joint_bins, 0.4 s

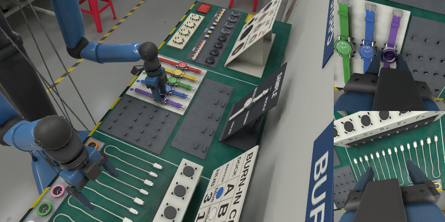R joints 2 10 122 0 -110 0, 527 -227 191, 38 0 -92, -2 -100 0, 94. L joints 11 -8 115 2 -94 -7, 424 277 36, 23 2 -97, 7 -100 0, 43. Torso joints 702. Camera 797 -383 858, -29 56 -78, 88 48 2

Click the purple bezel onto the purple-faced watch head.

128 128 128 128 128 128 255 128 128 127 128 129 128 90 128
